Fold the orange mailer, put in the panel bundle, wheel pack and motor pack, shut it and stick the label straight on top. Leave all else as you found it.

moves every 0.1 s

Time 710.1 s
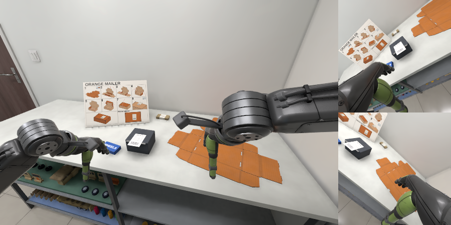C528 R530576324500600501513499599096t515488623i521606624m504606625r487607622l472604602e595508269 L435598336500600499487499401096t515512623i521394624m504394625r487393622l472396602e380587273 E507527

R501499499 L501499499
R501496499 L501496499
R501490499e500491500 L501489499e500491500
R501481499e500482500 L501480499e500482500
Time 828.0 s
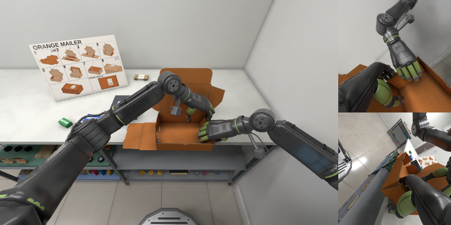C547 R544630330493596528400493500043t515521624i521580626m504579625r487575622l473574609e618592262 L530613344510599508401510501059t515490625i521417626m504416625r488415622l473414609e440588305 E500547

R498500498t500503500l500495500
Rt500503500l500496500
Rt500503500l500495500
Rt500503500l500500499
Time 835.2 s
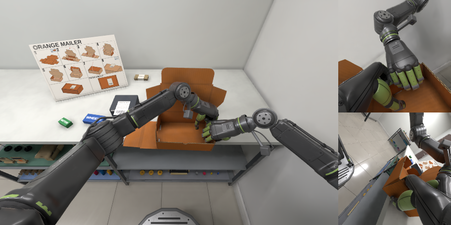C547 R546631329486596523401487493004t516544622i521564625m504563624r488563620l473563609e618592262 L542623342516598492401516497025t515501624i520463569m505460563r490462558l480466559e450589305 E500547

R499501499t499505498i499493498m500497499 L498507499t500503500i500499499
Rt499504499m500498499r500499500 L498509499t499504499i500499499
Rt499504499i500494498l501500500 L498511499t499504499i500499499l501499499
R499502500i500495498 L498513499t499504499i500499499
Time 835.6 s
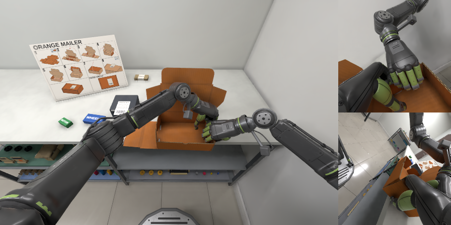C547 R546631329486596523401487493005t516543623i520564625m504563624r488563621l472563609e618593262 L542623342517598492401517497029t515505624i520462568m505460563r490462559l480466558e451590305 E500547

L498514498t499505499i500499499m499500503l500499499
Ri500496499m500499500 L497514498t500503500i500499499l500499499
L497514498t501501500i500499499m500500503
Lt501498501l501499499
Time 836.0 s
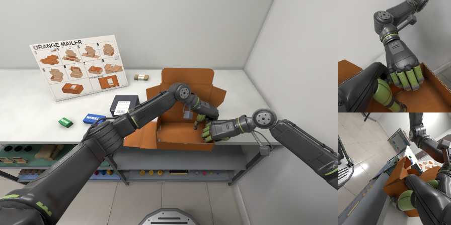C547 R546631330486596523401487493005t515543623i520564625m504563624r488563621l473563609e618593263 L542623343517598493402517497035t515509623i520460566m505459561r490462559l479465557e451590305 E500547

Lt499500500i500499499m501500503
Rt500507497i500494498m500498499 Lt498494501i501498498m501501507l500498498
R498501500t501518492i500488497m501495498r500498500 Lt499493501m501500509
R497500500t503526486i500483494m501492497r500497499l500499500 Lm500500510
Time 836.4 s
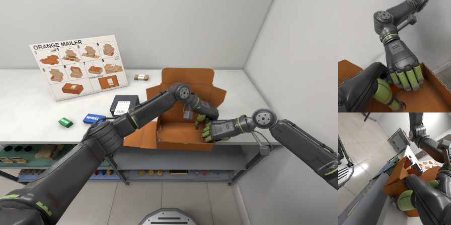C547 R546631330486596523401487493004t515543623i520563625m504563624r488563621l473563609e618593263 L542623343517598493402517497030t513504624i521458564m506460562r490462559l479463555e451590305 E500547

R496499500t503528485i500483494r500496499 Lt500499500m499499510
R495498499 Lt500498500m499499510
Rt502526486i499485494l500499500 L498514499t500495500m499499509
Rt502525488i499487495m500495498 L497513499t500496500m499499507
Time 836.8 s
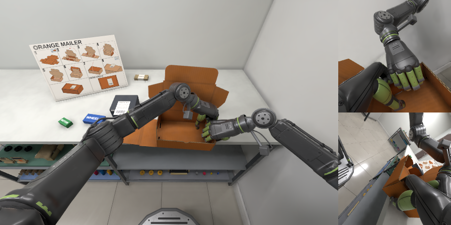C547 R546631330486596523401487493003t516543623i520561624m505561624r488560621l473562609e618593263 L542623343518598493402518498025t514499624i521458564m505460566r490462559l479463555e450590305 E500547

Rt502523489i500488496m500496499r500499500 L497512498t500501500m499499504
Rt502522489i500489496m500497498 L497512498t501500500m500499501
Rt501521491i500490497m500497499 L497510498t500499500m501500499
Rt501519492i500491497m500498499 L498509498m502500498
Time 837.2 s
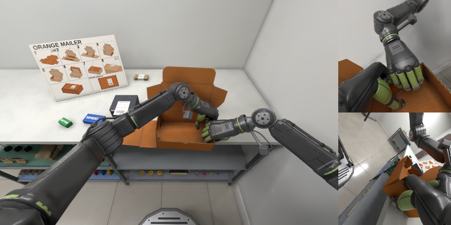C547 R545631329486596523401487493004t516543623i521562625m504561624r488561621l473561609e618593263 L542623342517598493401517497024t514498624i521458564m505460563r490462559l479463555e450590305 E500547

Rt501519491 L498507498t499500500m502501499
Rt501518492 L498506498t500499500m502501501
R496499499t501517493i499492497 L498504498m500501504
Rt501517492 L497503498m499501507
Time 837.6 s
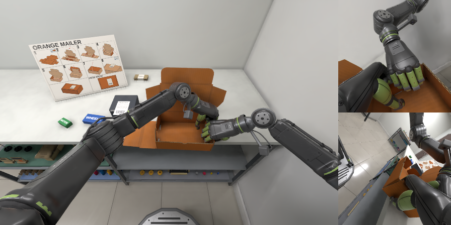C547 R545631329486596523401487493004t516543623i521562625m504562624r488561621l473562609e617593263 L542623342516598492401516497023t514497624i521458564m507460561r490462559l479463555e450589305 E500547

L498502498t500501500m497500509
Rt501518492i500491497 L499502499t500501500m497498508
Rt501519491i500489496 Lm497497506
Rt501521490i500488496m500496498 L499503498m499496502
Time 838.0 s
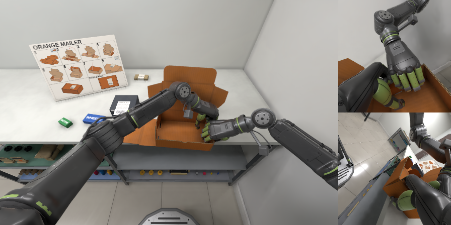C547 R545631329486596523401487493004t516543623i521563625m504562624r488560621l473562609e618593263 L542622342516598492401516497024t514498625i521458564m503460567r490462559l479463555e450589305 E500547

Rt501522490r500498499 L499503498t500499500m502497498
Ri500487496 Lt500499500m503498495
Lm504501494
Rt501521490 Lm504503495
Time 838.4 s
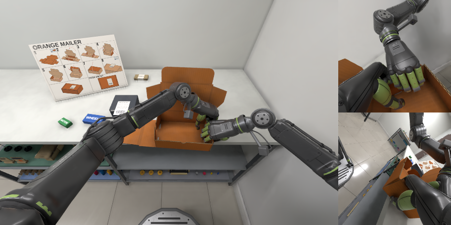C547 R544631329486596523401487493004t516544623i521563625m504562624r487561621l473562609e617593262 L542623342516598492401516497024t514497625i521458564m507458561r490462559l479463555e450589305 E500547

Rt500515493i499490497m500497499r500498500 Lm503506497
Rt500505498i500497499m500499500r500499500 Lm500505500
Rt500499500i500501500m500501500r500501500l500501500 Lm497504504
Rt500497500i500503500m500503500r500503500l500503500 Lm496500508
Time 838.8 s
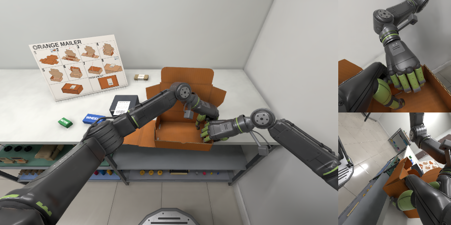C547 R544631329486596523401487493007t516542623i521565625m504564624r487562621l473562609e617593263 L542623342516598492401516497021t514497625i521458564m506464562r490462559l479463555e451589305 E500547

Rt500497500i500503500m500503500r500503500l500504500 Lm496498508
Lm497495505
Lm499493503
Rr500499500 Lm501493502
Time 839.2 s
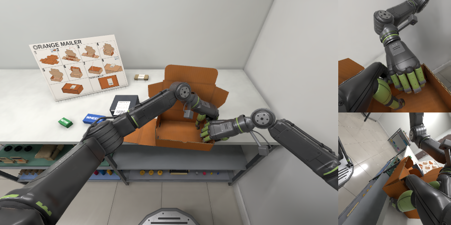C547 R545631329486596523401487493012t516540623i521568625m504566625r487564621l473566609e618593263 L542622342516598492401516497024t514497625i521458564m503457566r490462559l479463555e451589305 E500547

Lm503495500
Ri500498499 Lm503500498
Lm504506497
Lm504507498
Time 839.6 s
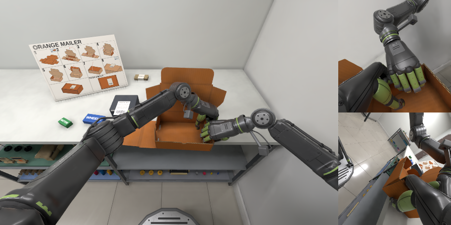C547 R545631329486596523401487493012t516540623i521567625m504566625r487564622l473566609e618593263 L542623342516598492401516497024t514497625i521458564m507458563r490462559l479463555e451589305 E500547

Rr500499499 Lm502507497
Rm500496499 Lm499506498
Lm496504501
Lm496499504
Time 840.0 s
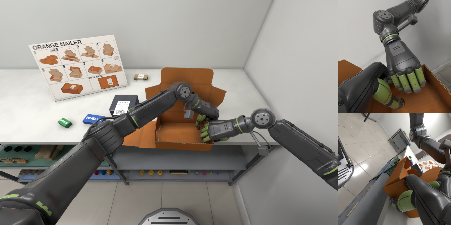C547 R544631329486596523401487493011t516540623i521567624m504564624r487563621l473566609e617593263 L542623342516598492401516497021t514497625i521458564m506465562r490462559l479463555e451589305 E500547

Rm500497500 Lm496494505
Ri500499501m500497500 L498503499m497493504
Ri500498501m500496500 L499506499m500493503
Ri500496500m500497499 L498508499500501500500m502494503
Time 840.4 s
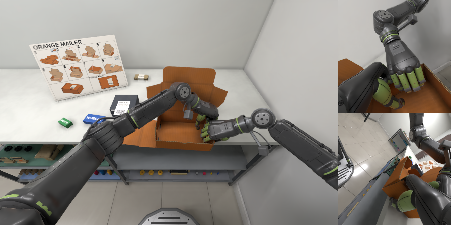C547 R545631329486596523401487493010t516539623i521565625m504562625r487563621l473566609e618593263 L542623342516598492401516498025t514497625i521458564m503456563r490462559l479463555e451590305 E500547

R500499500 L498511499m503498504
L497513499499501501500m503503504
L497515499m503504502
L497516499m503505500
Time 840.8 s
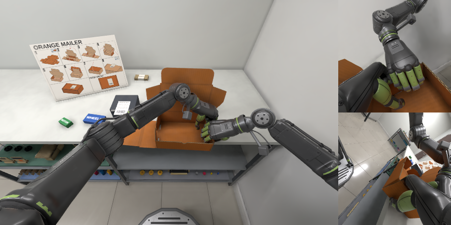C547 R545631329486596523401487493008t516539623i521563625m504561624r487563621l473566609e618593263 L542623343517598493402517499024t514497625i521458564m507457561r490462559l479463555e451590305 E500547

Rm501498499 Lm501505501
Lm499504502
Lm496503505
Rm500498499 Lm496501509
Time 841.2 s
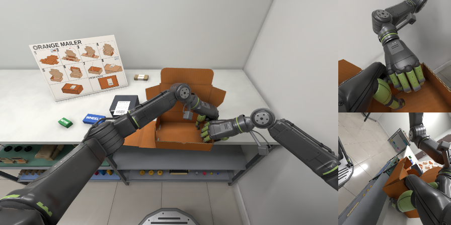C547 R544631329486596523401487493008t516539623i521563625m505562624r487563621l473566609e617593263 L542624342517598493401517499023t514497625i521458564m505460559r490462559l479463555e451590305 E500547

L495515499m496500510
L497518499m498500510e500502499
L498519499m501500510e500502499
Lm503500510
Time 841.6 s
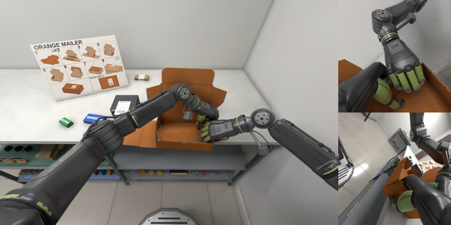C547 R545631330486596523401487493008t516539623i521563625m505561624r487563621l473566609e618593264 L543624343518598493402518499023t514497625i521458564m504461561r490462559l479463555e451589306 E500547

Rm499499499 L497517499m504499510
L497512499m503499510e500500500
Rm500500499 L498508499m503499510e500497502
Rt500501499 L498503499m501499510
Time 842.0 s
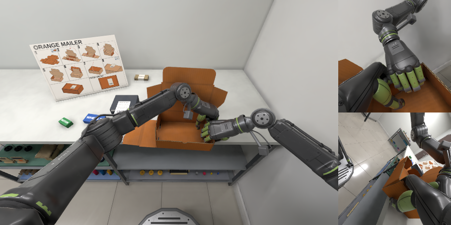C547 R545631329486596523401487493008t516539623i521563625m504561623r487563621l473566609e618593263 L543623342517598493401517499023t514497625i521458564m508461565r490462559l479463555e450587306 E500547

L498499499m498498508
Rt500502499 L499496499m496498504
Rt500502500m500500501 L499492499m497498498
L499488499m496500492
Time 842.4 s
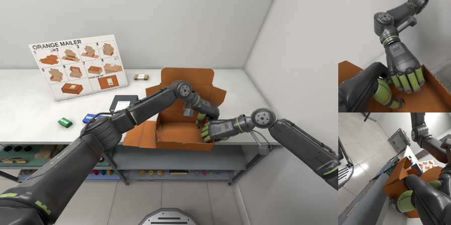C547 R545631329486596523401487493008t516540623i521563625m504562623r487563621l473566609e617593263 L542621342516598491401516499023t514497625i521458564m505458569r490462559l479463555e450586306 E500547

L499489499m499501494
L499494498m501501497
Lm502501500
hold
hold
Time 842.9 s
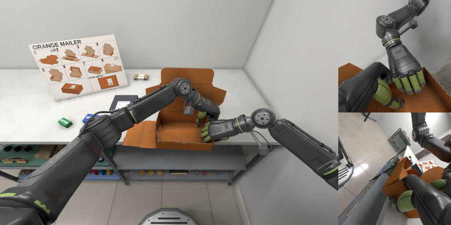C547 R545630329486596523401487493008t516539623i521563625m504562624r487563621l473566609e617593262 L542619342516598491401516499023t514497625i521458564m505460564r490462559l479463555e449585307 E500547

R499499499503507497500t499484501i500510501m499510501r500510501l500510500 L489480497t502512499i500503526m500492538r499497535l502503524
R498497499506512495500t499468500i500524500m499521501r500516501l499518500 L477463495501500499500t502522495i500480555m499448560r498458562l498478550
R497492499504509496500t499471500i500526499m500521500l500515500 L464464493502499496500t501527491i501429548m499417540r497417545l492428539
R498488500500503497500t500485500i500513499m500520499r500512500l501508500 L455473492503498493500t498527485i500411512m499424505r499417509l488413502
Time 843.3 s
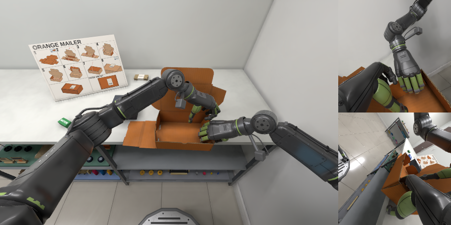C547 R544629329493595529400492504055t515513624i521585625m503581625r487578622l472582609e619591261 L533607340518598493402518498080t516518620i521433620m504412622r488421620l476436607e439583308 E500547

R499483502497500498500i500501500m500507500r500508500l501504500 L451480491504497491500t498518488i500438488m500458487r500449485l493443481e445508487
R501479503495499498500i500496501m500499501r500505500l500503500 L450483490504497490500t500510491i500471484m500484491r500480489l499481486e445508482
R503477503494499499500i500495500m500495500r500501500 L449487490503498491500i500492495m500494496l501493493
R504477503494500500500i500496500m500496500 L450492489502499492500i500498499l500496495
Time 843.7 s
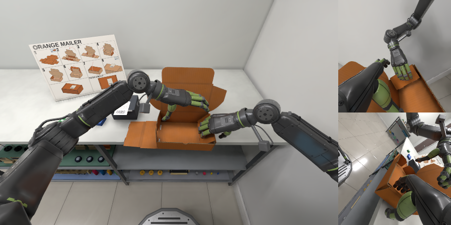C547 R545621330496597523400495504061t515509624i521586625m504586625r487585622l473587609e619589265 L512600336532595500405532496096t515536607i521369606m504370609r488370605l470378587e415587300 E500547

R505477503493500500500i500497500 L449499488501499493500i500501501r500499499l499497496
R506479504493499500500 L448504487500499494500
R508482505492499500500 L448507487500499495500
R511485504492500500500i500501500 L448509487500500495500
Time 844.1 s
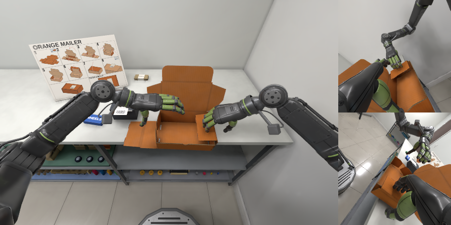C547 R549613332495599512400495504059t515509624i521583625m504584625r487585622l473587609e617586271 L490601331541591503409541494096t515537607i521370607m504370608r488369604l469375583e396591284 E500547

R512494502494500500500 L449511487500500495500
R510504500497500500500 L450512488500500495500
R506510499 L451517490500500495500e475497462
R502512499 L452521491499500495500e479496465
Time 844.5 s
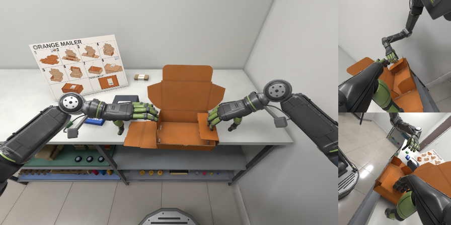C547 R553612333494600506400494504060t515509624i521585625m504584625r487585622l473587609e618586272 L469606326548587504413548495096t515537607i521370607m504370608r488369604l469375583e383591266 E500547

R501517499499500499500 L453524493499500495500e485498468
R502521499 L457524495500500495500e489499473
R503521499i500496501 L475516497500500497500
Ri500495501m501496502 L493506500
